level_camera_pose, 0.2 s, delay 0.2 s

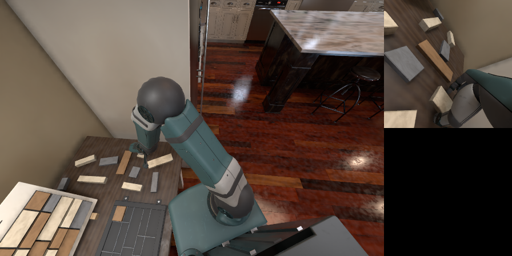R -283 735 382, 7 96 26, -97 0 26, 34, tips 15 13 124, 15 80 125, 6 44 74. Base. Camera 1573, 0 80 60, 100 0 0
R429684346507596526403500526034t500500500i500500500m500500500 B500500500

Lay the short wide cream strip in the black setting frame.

R429684346507596526403500526022t500508500i500491500
